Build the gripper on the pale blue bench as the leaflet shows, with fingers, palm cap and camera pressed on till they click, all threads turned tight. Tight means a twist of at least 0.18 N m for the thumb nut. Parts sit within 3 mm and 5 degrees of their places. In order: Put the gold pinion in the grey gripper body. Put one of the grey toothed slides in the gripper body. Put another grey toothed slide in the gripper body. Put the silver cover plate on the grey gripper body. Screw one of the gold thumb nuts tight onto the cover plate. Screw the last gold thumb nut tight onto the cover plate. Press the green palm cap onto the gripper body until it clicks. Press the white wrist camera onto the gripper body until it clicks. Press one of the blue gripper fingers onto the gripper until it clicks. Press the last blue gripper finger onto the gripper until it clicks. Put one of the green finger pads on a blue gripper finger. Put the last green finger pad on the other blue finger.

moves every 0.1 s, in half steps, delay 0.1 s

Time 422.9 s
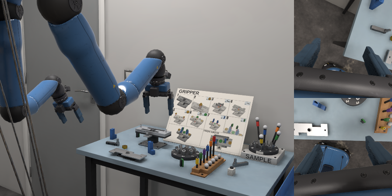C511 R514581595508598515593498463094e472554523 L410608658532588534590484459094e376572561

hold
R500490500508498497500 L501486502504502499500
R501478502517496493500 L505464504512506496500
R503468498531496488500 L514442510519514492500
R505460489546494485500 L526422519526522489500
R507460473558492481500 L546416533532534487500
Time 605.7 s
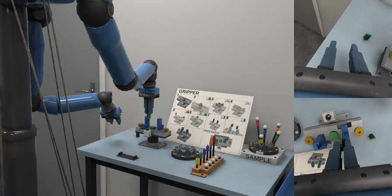C511 R504599667500600502417499555011e479545590 L461613680517565574598500478031e378571605

R500510500
R500510500
R500512500
R500510500
R500506500
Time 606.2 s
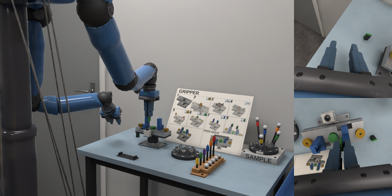C511 R504602667500600502417499555011e479545590 L461613680517565574598500478031e378571605

hold
hold
R499502498500500500513
hold
hold
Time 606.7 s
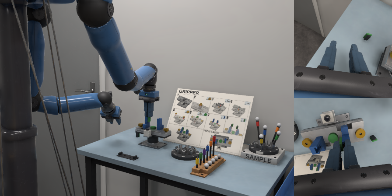C511 R504602667500600502417499555020e479545590 L461613680517565574598500478031e378571605

hold
hold
hold
R500480500506500498500
R502460496514502495526 L500498500
R507458475521504492500 L504490499496492501500
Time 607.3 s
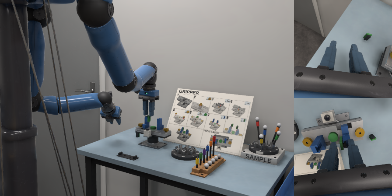C511 R504598667501600507417497556024e478548587 L461613680517565574598500478031e378571605

R511466450525506490500 L510480497491482501500
R516478422521508492500 L523482505484470502500
R519494396512510496500 L534494520472456503500
R521506382503514498500 L541504530463442500500
R520512377497516500500 L545510532458430493500
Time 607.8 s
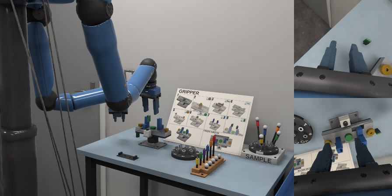C511 R508593643509597522422493562050e473564562 L468611683493580560599499513031e400571615

R519520378492518503500 L547512531456426487500
R515528381489518505500 L548512529457426481500
R510538394486516508500 L550514528461426476500
R507550417481514511500 L553520529465428471500
R504550443481510511500 L549528527472434468500
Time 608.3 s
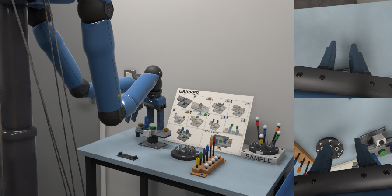C511 R512602614505599510432496574050e469570545 L482616692484598514566500575031e426558637

R502540472483506510500 L542536524481444470500
R500526490489502505500 L530540518486458478500
R500510497 L516536508492474486500
R499502498498500501500 L507524503497486490500
L502508499
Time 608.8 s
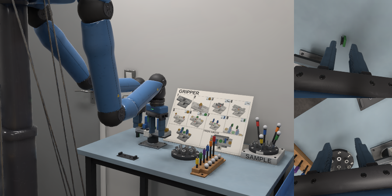C511 R512609611500600501434499575050e469570545 L489625696499600499536501593031e429553645

R499498498
hold
hold
L500516500
L500530500
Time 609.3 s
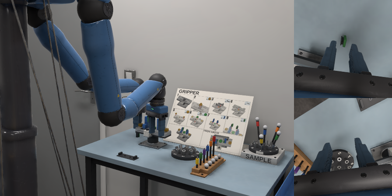C511 R512609610500600501434499575050e470570545 L489627696500600500536500593031e429553645

L502532499
L502524499
L500512500
hold
hold
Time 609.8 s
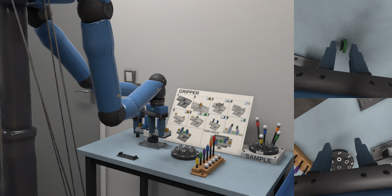C511 R512609610500600501434499575050e470570545 L489632696500600500536500593031e430552646

L499500498500500500469
hold
hold
hold
hold
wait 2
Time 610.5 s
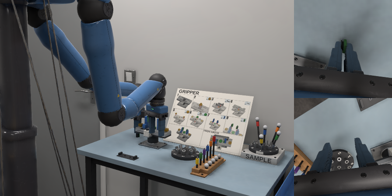C511 R512609610500600501434499575050e470570545 L489632696500600500536500593011e430552646

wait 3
L502482503507500493500
L505462504514496485500
L507444500515482477500
L510430497516468471500
L513424491512460472500
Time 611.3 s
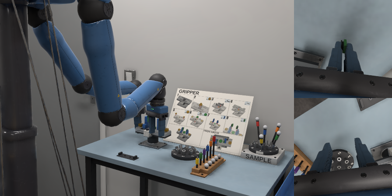C511 R512609610500600501434499575050e470570545 L491623696513599510526487596011e421561638

L516424484504456475500
L520432480498456480500
L525440473493454483500
L536434454484444484500
L545428436475432486500
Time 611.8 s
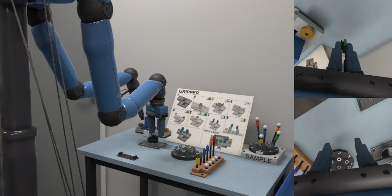C511 R512609610500600501434499575050e470570545 L496604690526595520480485597011e419563632

L553434420469430495500
L556448410467434506500
L558460409471442511500
L553474415475450513500
L538498433481464518500
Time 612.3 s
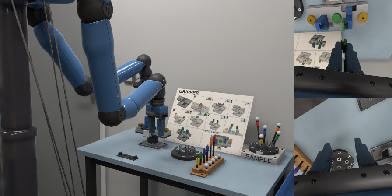C511 R512609610500600501434499575050e469570545 L511589668516598508427506568011e435555631

L522520455486478525500
L508528477491490519500
L501524492496496508500
L499514498
hold
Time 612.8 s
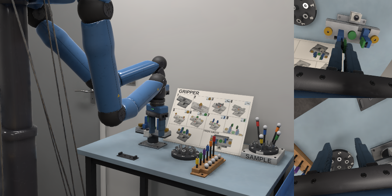C511 R512609610500600501434499575050e470570545 L516594659500600500417500555011e442550631

hold
hold
L500504500
L500508500
L498508501
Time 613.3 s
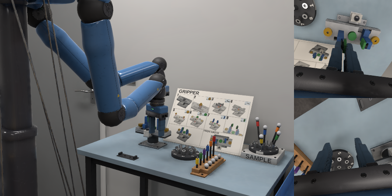C511 R512609610500600501434499575050e470570545 L516595659500600500417500555011e442550631

L498508501
L499508498
L499508498
hold
hold
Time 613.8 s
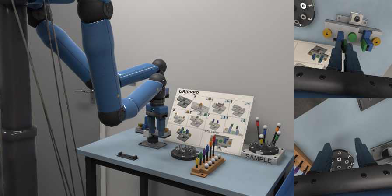C511 R512609610500600501434499575050e470570545 L515597659501600500417500555011e442551631

hold
L500504500
L500510500
L500512500
L500512500
L500512500
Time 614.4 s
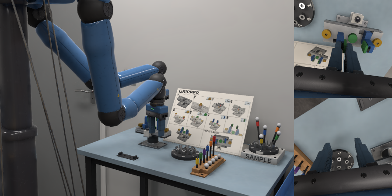C511 R512609610500600501434499575050e470570545 L516600659501600500417500555011e441551630

L499512498
L500510500
L500510500
hold
hold
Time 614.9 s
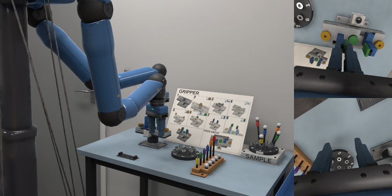C511 R512609610500600501434499575050e470570545 L515602659501600500417500555011e441551630

hold
L500502500500500500513
hold
hold
hold
hold
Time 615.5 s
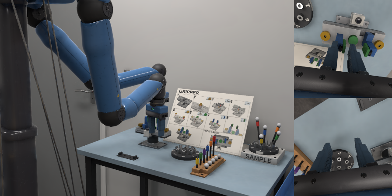C511 R512609610500600501434499575050e470570545 L515602659501600500417501555024e441551630

L500500500
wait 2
L500480500502500496500
L494460499503500490526
L469460498507498483500
L437470494511496477500
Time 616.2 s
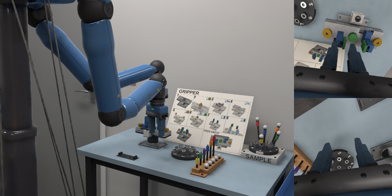C511 R512609610500600501434499575050e470570545 L513596659508600503417505555024e436555628

L407486488507494483500
L388506484503494490500
L382522484500494500500
L388532484497492510500
L409544486493492515500
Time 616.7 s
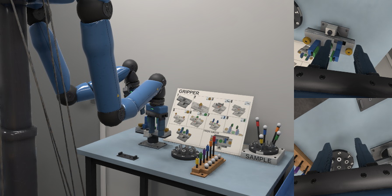C511 R512609610500600501434499575050e470570545 L484598655514599507414509550050e408569619

L434552491491494519500
L461548494491498519500
L482536496493500515500
L493520497
L497506500500500503500
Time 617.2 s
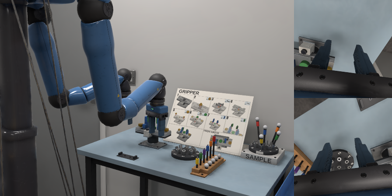C511 R512609610500600501434499575050e470570545 L474609653501600500412501548050e404570618

hold
hold
hold
hold
hold
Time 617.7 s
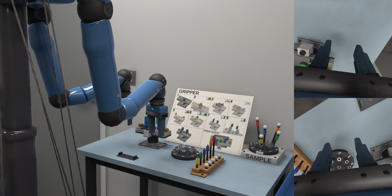C511 R512609610500600501434499575050e470570545 L474609653501600501412500548050e404570618

hold
hold
hold
hold
hold
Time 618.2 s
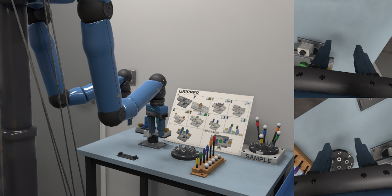C511 R512609610500600501434499575050e470570545 L474609653501600501412500548050e404570618

done
